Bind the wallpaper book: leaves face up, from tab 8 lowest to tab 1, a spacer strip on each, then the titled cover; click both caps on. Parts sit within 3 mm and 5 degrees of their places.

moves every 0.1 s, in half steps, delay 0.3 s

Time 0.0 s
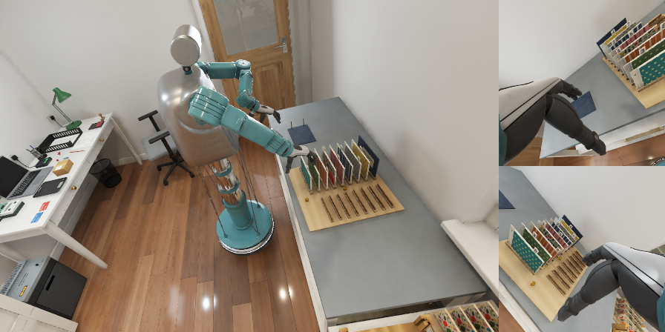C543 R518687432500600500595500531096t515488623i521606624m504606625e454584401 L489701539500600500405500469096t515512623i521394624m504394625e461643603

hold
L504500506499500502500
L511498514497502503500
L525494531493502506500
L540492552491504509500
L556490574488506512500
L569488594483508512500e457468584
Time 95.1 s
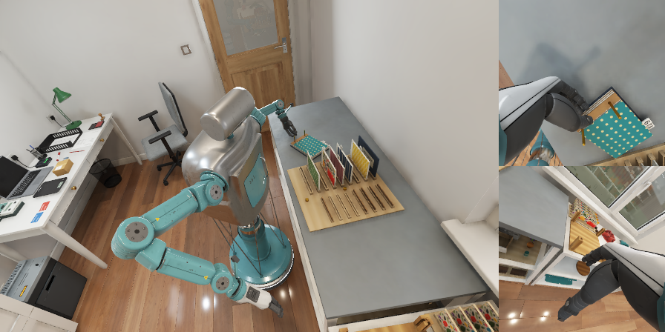C543 R467731315500600500593500462096t515488623i521606624m504606625e392634332 L526757585552536422522407472013t515467625i521439626m504439625e454704566

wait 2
L503494497503502499500t500503500i500498500m500498500
L509486495508504497500
L517474488515508491500
L524464480522512486500
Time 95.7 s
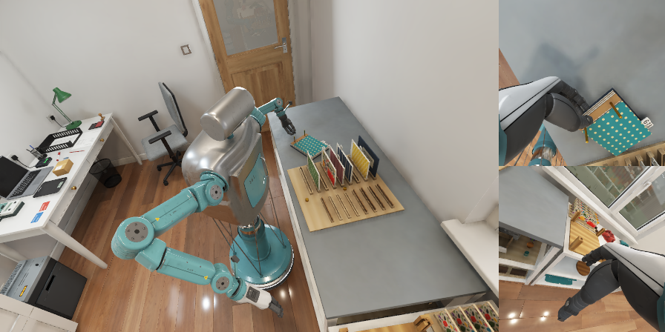C543 R467731315500600500593500462096t515488623i521606624m504606625e392634332 L526755586552536422521407471013t515467625i521439626m504439625e454703566

L536456470529516480500e475492497
L545452459535522477500
L554456446539524474500
L558466436538524471500
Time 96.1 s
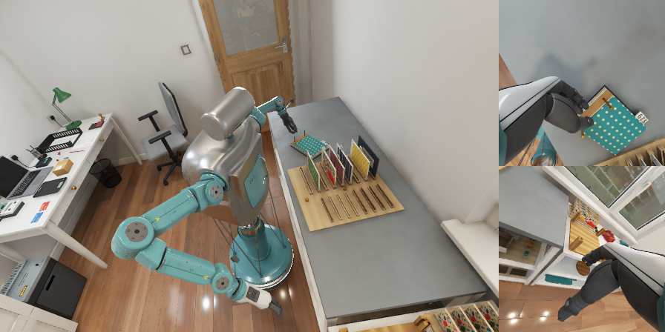C543 R467731315500600500593500462096t515488623i521606624m504606625e392634332 L530750583549542424512410458018t515470625i521437626m504437625e450702565

L560482427537526468500
L560494418536528466500
L555504413532528464500
L551510413528528462500
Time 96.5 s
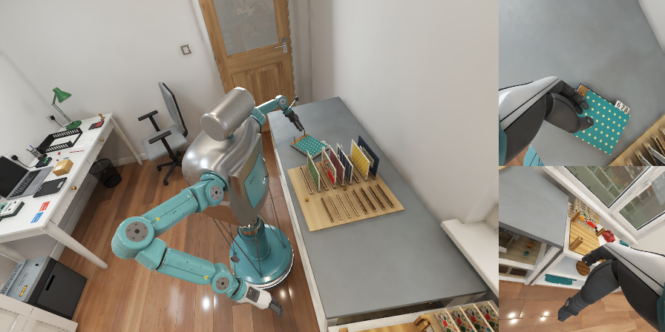C543 R467731315500600500593500462096t515488623i521606624m504606625e392634333 L541742571545554429487425435018t515470625i521437626m504437625e447704563

L546514415523530460500
L540514417519534458500
L534516426514536460500
L529516432510538463500
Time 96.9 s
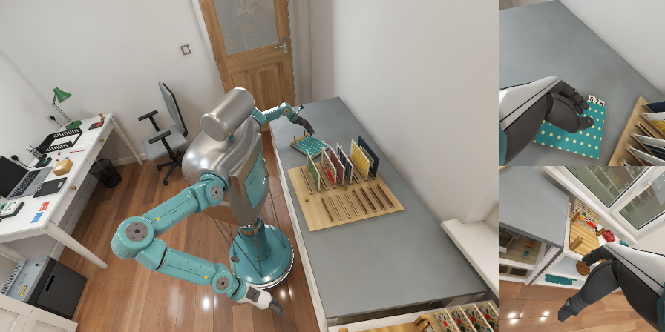C543 R467731315500600500593500462096t515488623i521606624m504606625e392634333 L553743553546558433455450426018t515470625i521437626m504437625e447713557

L524514443504536467500
L519510454501534470500
L516508461498530475500
L515506467497530479500
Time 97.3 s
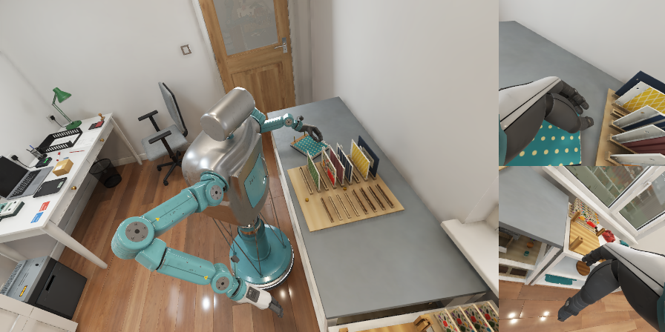C543 R467731315500600500593500462096t515488623i521606624m504606625e392634333 L560746537542552426426474439018t515470625i521437626m504437625e449717554

L515506467494530480500
L517506468495532478500
L516506465495532478500
L515506463496528480500
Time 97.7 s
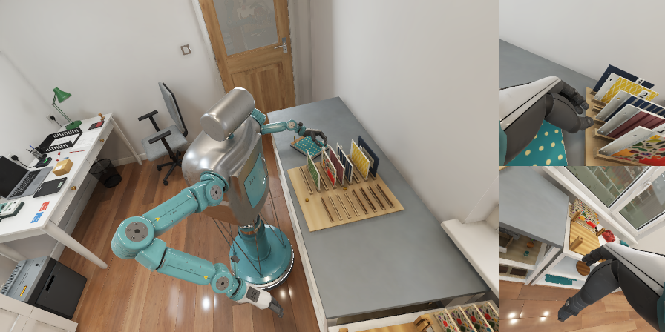C543 R467731315500600500593500462096t515488623i521606624m504606625e392634333 L563747529533544417410487458018t515470625i521437626m504437625e454719554

L511506467497518488500
L506506477498510495500
L503504488499506497500
hold
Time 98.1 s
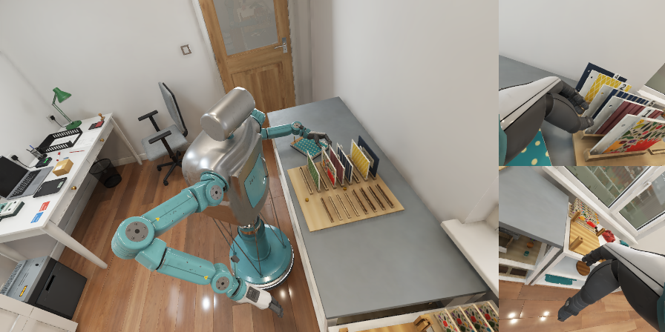C543 R467731315500600500593500462096t515488623i521606624m504606625e392634333 L566748521521537409403500478018t515470625i521437626m504437625e462726548

L500500500500500500500
hold
hold
hold
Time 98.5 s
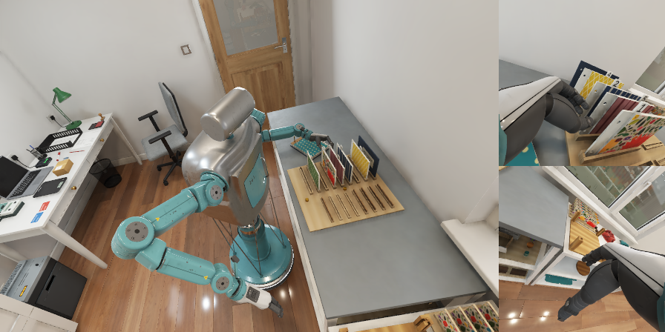C543 R467731315500600500593500462096t515488623i521606624m504606625e392634333 L567749519518536408402502481018t515470625i521437626m504437625e464726547

L503506488t500493500i500507500m500505500
L505510476
L506512468i500507499m500505500
L505510469t500494499i500508499m500505500
L503508479t500495500m500505500
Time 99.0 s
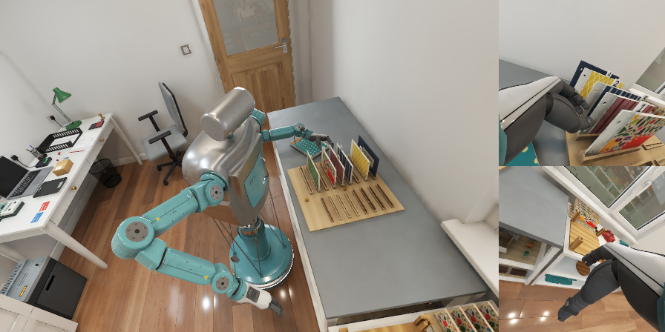C543 R467731315500600500593500462096t515488623i521606624m504606625e392634333 L567750517518536409402502481013t515467625i521440626m504439625e464727547

L502504490t500495500m500505500
Lt500501500i500500499m500505500
L500502496t502485494i499511496m501504498
Lt504470485i498520491m501508495
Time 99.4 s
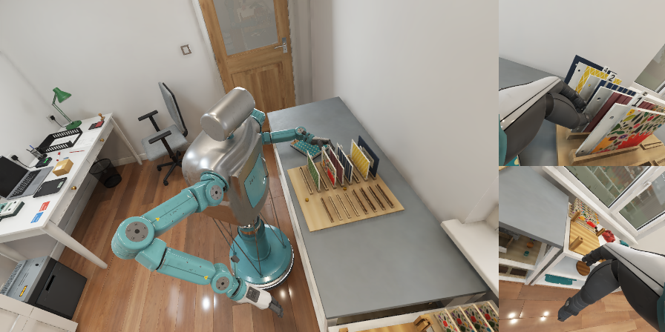C543 R467731315500600500593500462096t515488623i521606624m504606625e392634333 L568751512519536409402502481001t515462625i522447626m504445625e464728545

Lt506459476i497527485m501511492
Lt506461477m501512493
L501502498i498528484m501513493
hold
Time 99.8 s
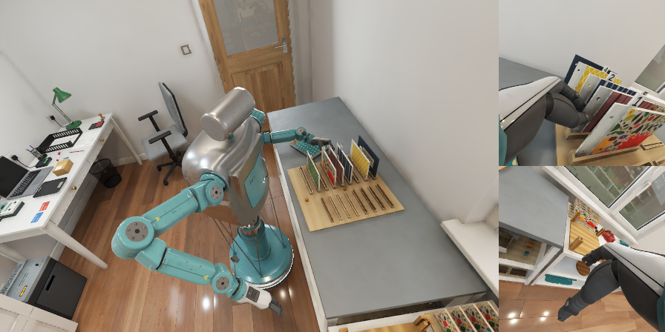C543 R467731315500600500593500462096t515488623i521606624m504606625e392634333 L568751512519536409402502481000t515460624i521448626m504447625e464728545

hold
hold
L501488498
L503472499
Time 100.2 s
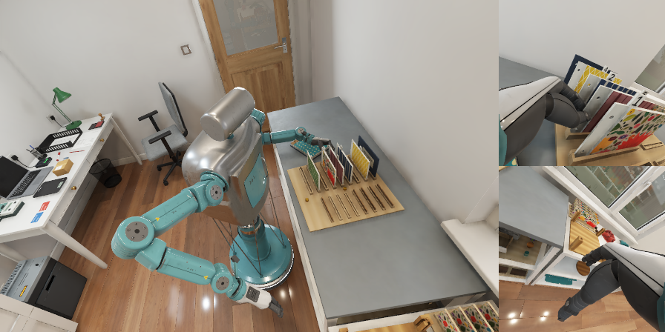C543 R467731315500600500593500462096t515488623i521606624m504606625e392634333 L568752512519536409402502481000t516459624i521449625m507448625e464728545

L504444502
L502422505
L499412506499500502500e496460547
L498414510496500505500e499458546
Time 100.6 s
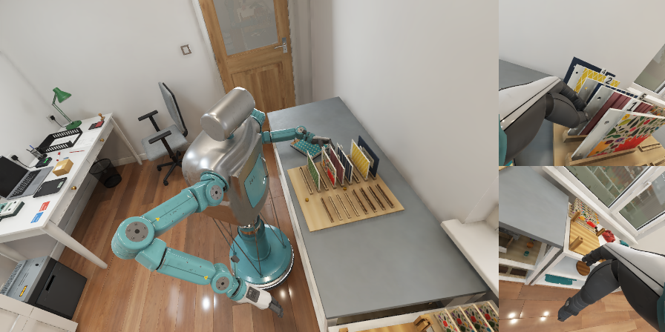C543 R467731315500600500593500462096t515488623i521606624m504606625e392634333 L568746512518536409402502481000t516459624i521449625m507448624e464726547

L496422529490498508500e498464539
L494434552483498514500e497468531
L489442576474496523500
L485448594467496533500
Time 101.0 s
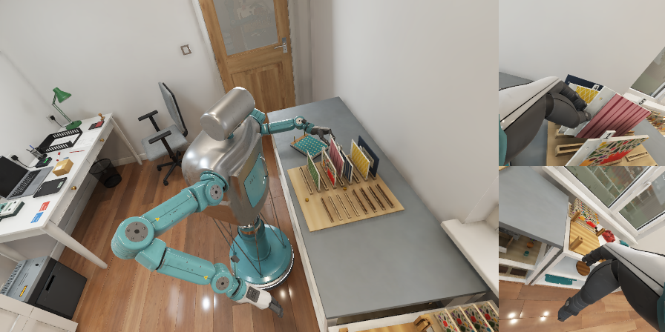C543 R467731315500600500593500462096t515488623i521606624m504606625e392634332 L568728515518534408402498480000t516459624i521449625m507448624e463718557

L479460603466494541500
L477470602467494547500
L473484596470494550500
L468496589472496551500
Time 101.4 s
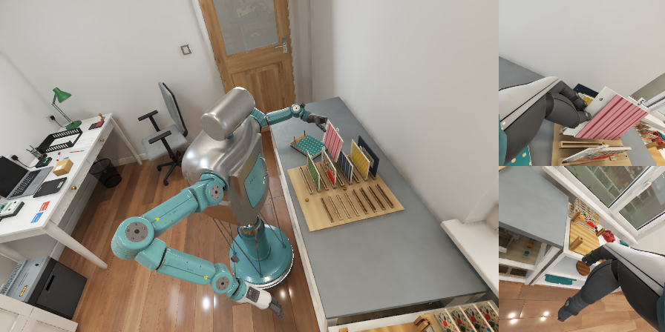C543 R467731315500600500593500462096t515488623i521606624m504606625e392634332 L565717533515518403406471480000t516459624i521449625m507448624e463710563

L461508584475496554500
L456516577477496555500
L451526572483496556500
L447538566487496558500
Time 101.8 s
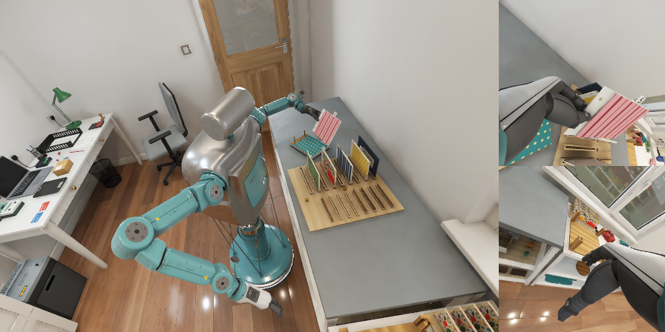C543 R467731315500600500593500462096t515488623i521606624m504606625e392634332 L558715552515504401425436486000t516459624i521449625m507448624e463700570

L446554561489496557500e520476514
L444570554492496556500e523486508
L447580544496496551500
L452582533499496546500
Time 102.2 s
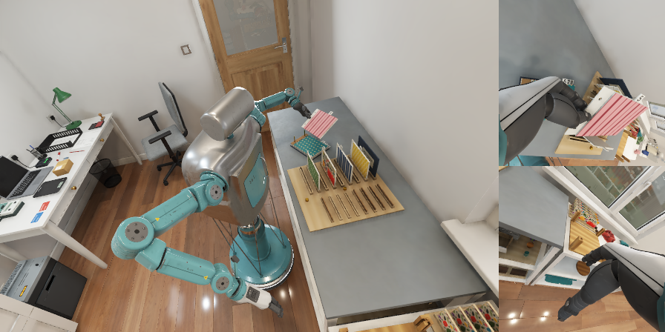C543 R467731315500600500593500462096t515488623i521606624m504606625e392634332 L547722567519499402458410493000t516459624i521449625m507448624e466693574

L460576525498496537500
L467568520500496529500
L474558512501498522500t507461477i497527485
L482548510501498516500e525504498
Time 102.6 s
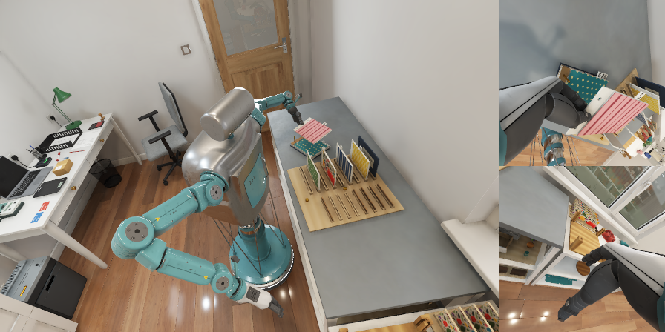C543 R467731315500600500593500462096t515488623i521606624m504606625e392634333 L537738574522503402490401495000t516460624i521449625m507448624e471692574

L491534505500500509500e520502496
L497522503e515506496
L497512501e505504498
hold
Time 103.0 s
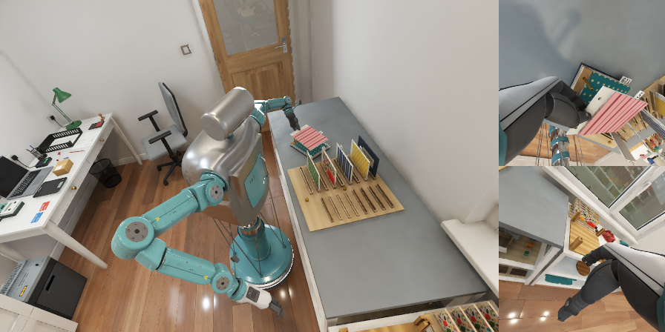C543 R467731315500600500593500462096t515488623i521606624m504606625e392634332 L533749576523506403502400495000t516460624i522448626m507448624e476693574

hold
hold
hold
L500500500502498501500
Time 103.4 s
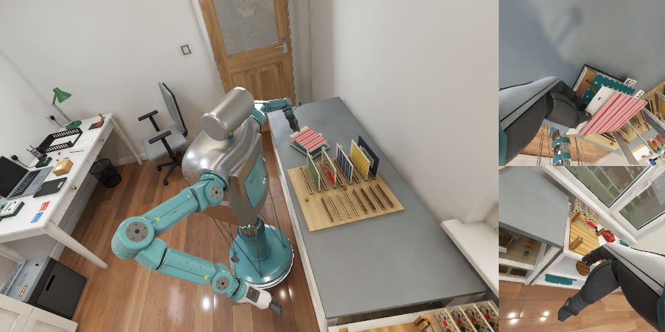C543 R467731315500600500593500462096t515488623i521606624m504606625e392634333 L533750577522506403502400494000t516460624i522449626m507448624e476693573

L500500500503496503500
L500502500504496506500
L500502500504496506500
L500502500506494507500
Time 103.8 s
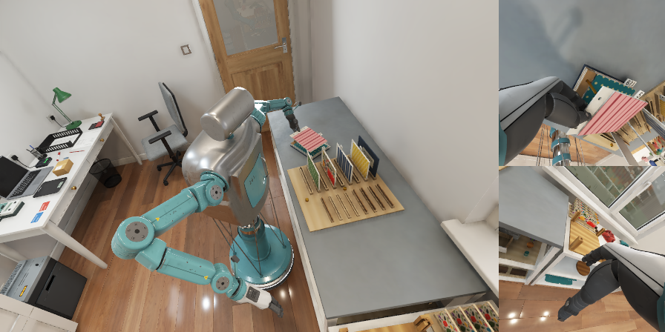C543 R467731315500600500593500462096t515488623i521606624m504606625e392634333 L533750577524507403503400493000t516460624i522449626m507448624e475693574

L497502501506494507500
L498504499
L500506500502498501500
L502508501
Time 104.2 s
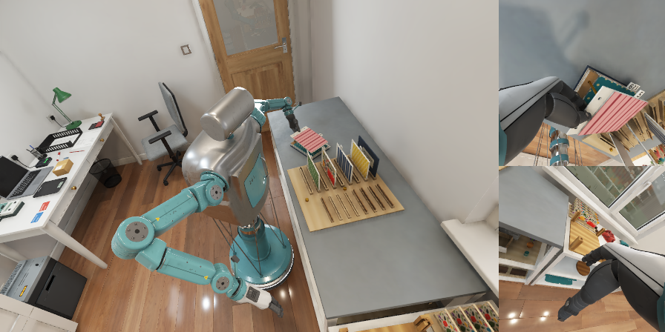C543 R467731315500600500593500462096t515488623i521606624m504606625e392634333 L533751577527513404509401489000t516460624i522449626m507448624e473691574

L500508500
L500510500
L500510500
L500508500
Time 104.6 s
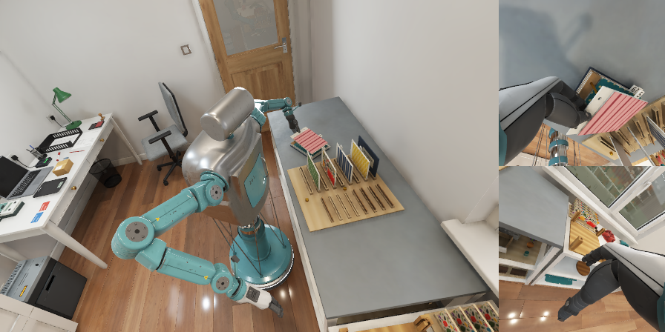C543 R467731315500600500593500462096t515488623i521606624m504606625e392634333 L533753577528514405510401489000t516460624i522449626m507448624e473692574

L500504500
Li496526486m498513493
hold
hold
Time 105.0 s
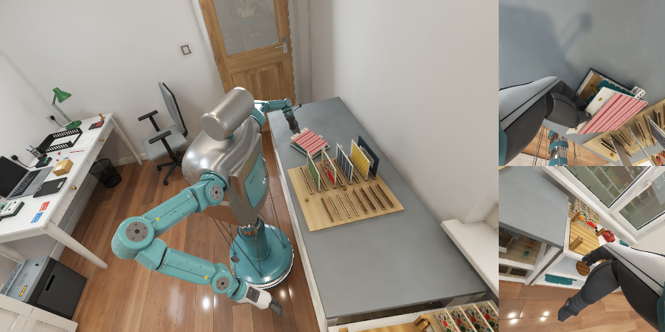C543 R467731315500600500593500462096t515488623i521606624m504606625e392634333 L533754577527514405510401489000t516460624i522449625m507448624e474693574

L500508500502500501500t503478491i498514494m499507497
L500516500503500503500t499500500i499500500m500501500
L500516500514500509500t500501500i499499500m500499500
L500512500520500514500t500501500i499498500m500498500
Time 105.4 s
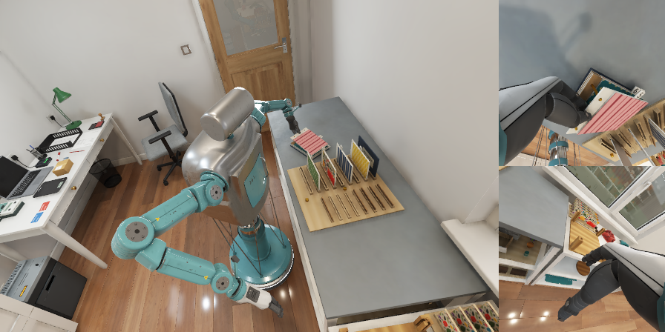C543 R467731315500600500593500462096t515488623i521606624m504606625e392634333 L533755577527514405510401488000t516460624i523449626m507448625e474693574

L496506505516500509500t500501499i500498499m500498499
L492500512506500505500t500502499i500497499m501497499
L485498522t499505499i499492499m500494500
L482492529t499504500i499493500m498494501
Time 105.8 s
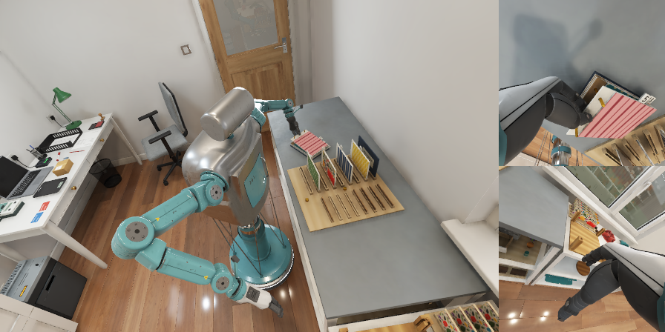C543 R467731315500600500593500462096t515488623i521606624m504606625e392634333 L533758577526526407517404478002t516463625i522447626m507445625e472691575

L479482532m498496501
L480474528m498499500
L487482518
L495492506m499500500
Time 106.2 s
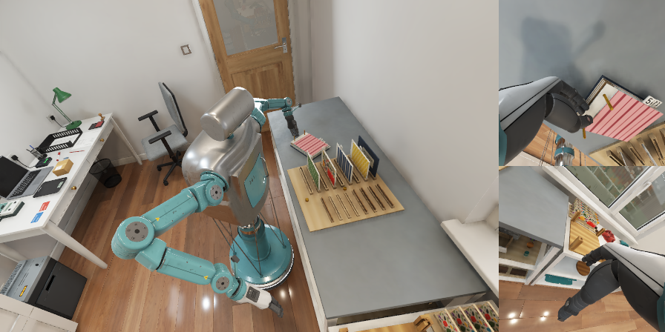C543 R467731315500600500593500462096t515488623i521606624m504606625e392634333 L529756583526527407518404477013t516467624i521439625m506439625e473690575

hold
hold
hold
L505494503501504498500t500502500i500498500m500497500
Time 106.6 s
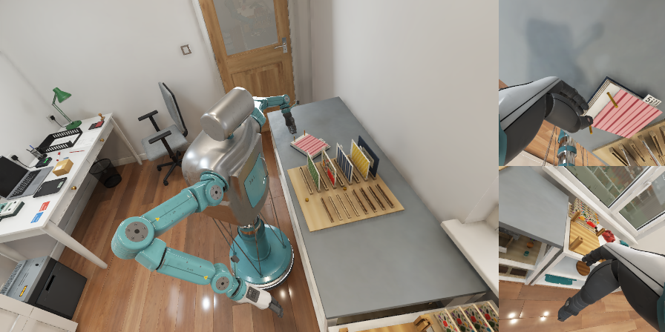C543 R467731315500600500593500462096t515488623i521606624m504606625e392634333 L527754585526527407518404477013t515467624i521439625m505439625e473688575

L514484504499510497500
L527468504498518495500i500498500
L540456503500526491500
L560444495500536487500
L574438483500544485500
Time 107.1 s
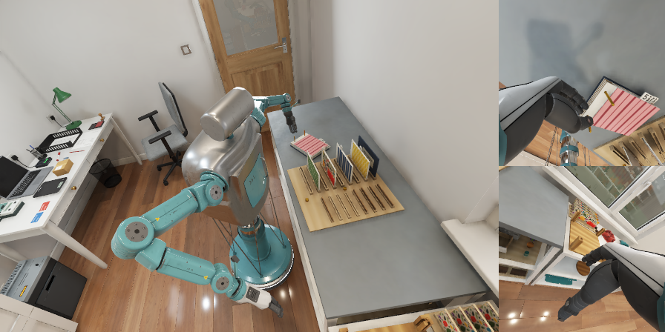C543 R467731315500600500593500462096t515488623i521606624m504606625e392634333 L530750586520526405514404477017t515469624i521437625m504437625e477687576

L575442471500542485500
L569454459502536486500
L565462451501534487500
L567466436502532486500e535476490
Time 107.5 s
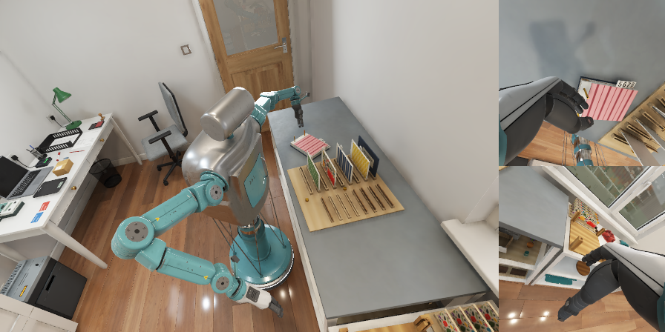C543 R467731315500600500593500462096t515488623i521606624m504606625e392634333 L543738582495525403497403475018t515469624i521437625m504436625e495682573

L572470425505530485500e532474493
L569476413505530485500e528480491
L567476403505528485500e525492489
L564480395508526484500e518504489
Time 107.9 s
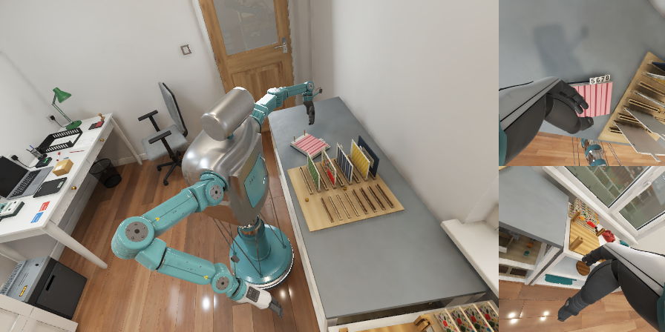C543 R467731315500600500593500462096t515488623i521606624m504606625e392634332 L556731570475529408481405475018t515469624i521437625m504436625e504678571

L564476386511524481500
L559470377512524479500
L552466372515524478500
L547464370516524474500
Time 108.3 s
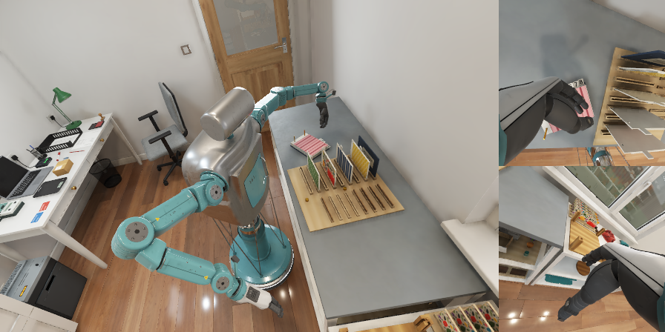C543 R467731315500600500593500462096t515488623i521606624m504606625e392634332 L569727548460538416465409475018t515469624i521437625m504436625e508678569

L539462368517522473500
L533462367519520473500
L527464365520518472500
L522470362522520471500
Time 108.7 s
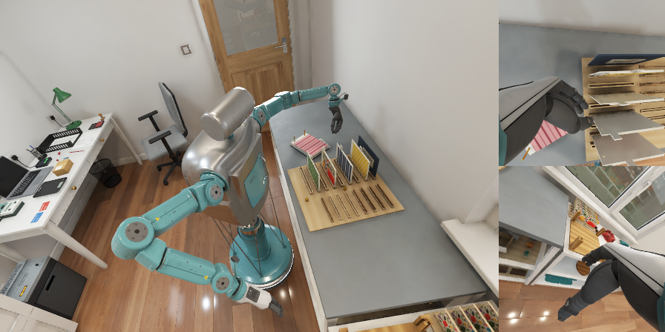C543 R467731315500600500593500462096t515488623i521606624m504606625e392634332 L579720522455555430446421473018t515469624i521437625m504436625e516684563

L517478363523520469500
L514492361526520468500
L511512362527520466500
L507532365527520466500
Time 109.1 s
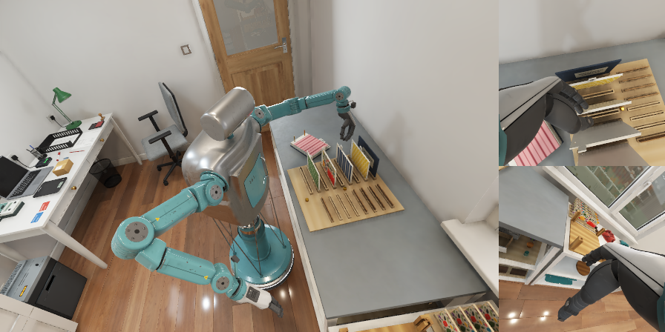C543 R467731315500600500593500462096t515488623i521606624m504606625e392634332 L584714494459575447427439470018t515469624i521437625m504436625e528689549

L505554375528520469500
L503572384527518471500
L501588393525516470500
L499598402524516471500
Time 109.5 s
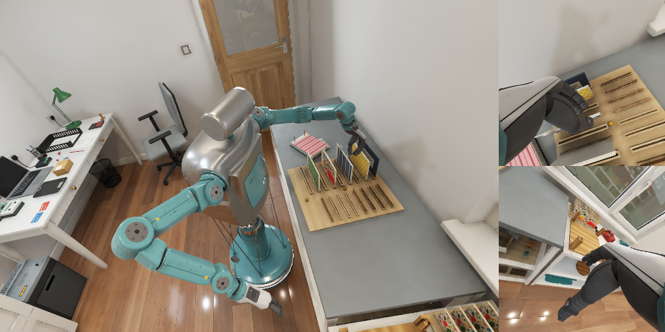C543 R467731315500600500593500462096t515488623i521606624m504606625e392634332 L586721466473591470411464473018t515469624i521437625m504436625e537694530

L498604413522516475500
L499602425521514479500
L500590443517510482500
L499574460513508486500
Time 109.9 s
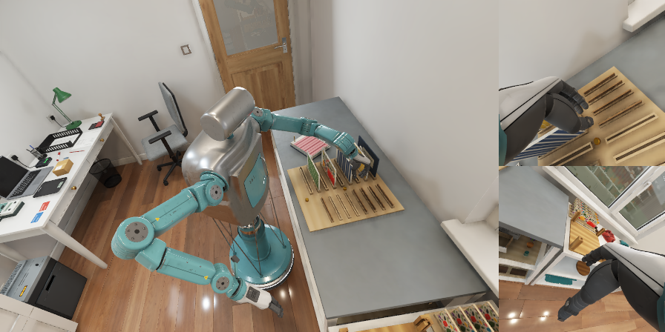C543 R467731315500600500593500462096t515488623i521606624m504606625e392634332 L587740446489599489403488480018t515469624i521437625m504436625e538702512

L498554479506504492500
L500534491502502496500
L501516498501500498500
hold
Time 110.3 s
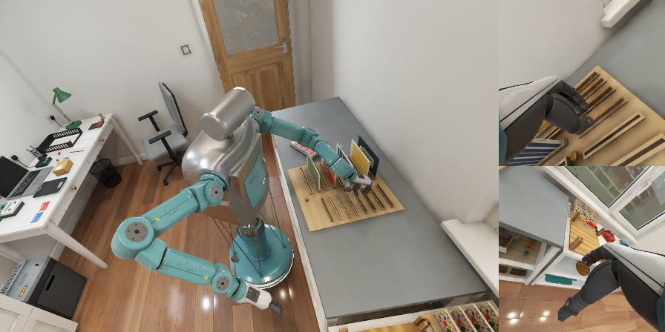C543 R467731315500600500593500462096t515488623i521606624m504606625e392634332 L587756436499600500401499485018t515469624i521437625m504436625e536707501

hold
L499500502
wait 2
L500512500t500499500i500501500m500501500
L500522500t500495500i500504500m500505500
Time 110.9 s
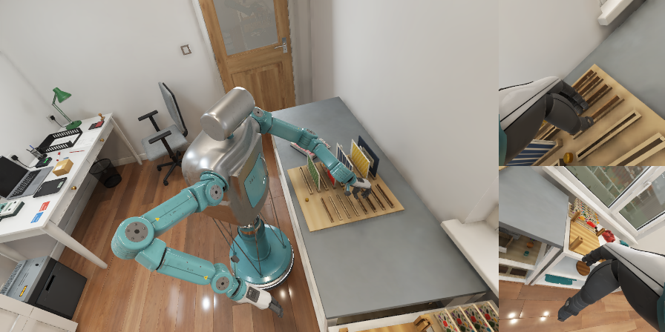C543 R467731315500600500593500462096t515488623i521606624m504606625e392634332 L587758436500600500401500485018t515469624i521437625m504436625e535708501

L500526500
L500524500i500505500m500505500
L500518500t500496500i500505500m500505500
L500510500t500496500i500505500m500505500
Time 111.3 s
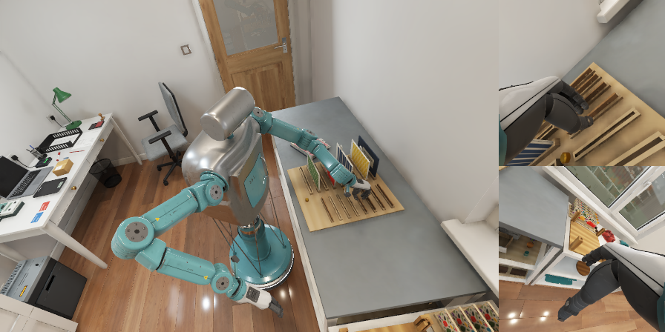C543 R467731315500600500593500462096t515488623i521606624m504606625e392634332 L587761436500600500401500485012t515466624i521440625m504440625e534709500

Lt500496500i500505500m500505500
Lt500496500i500505500m500505500
Lt500499500i500501500m500501500
Lt500495498i500503498m500501498
